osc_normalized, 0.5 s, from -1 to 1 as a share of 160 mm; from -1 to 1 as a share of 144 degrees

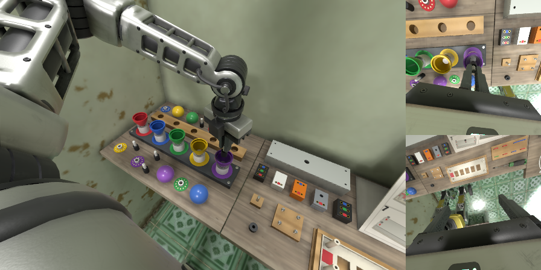R 265 -305 1211, 0 0 -100, 0 -100 0, 110. L 393 156 964, 8 -3 -100, -26 -97 0, 9. Base. Head 33 46. Camera 108 44 1314, 58 38 -72, 55 -84 0

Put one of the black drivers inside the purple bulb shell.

[0.000, 0.000, 0.000, 0.000, 0.000, 0.000, -1.00, 0.005, -0.002, -0.109, 0.000, 0.000, 0.000, 0.87, 0.000, 0.000, 0.000, 0.000, 0.000]
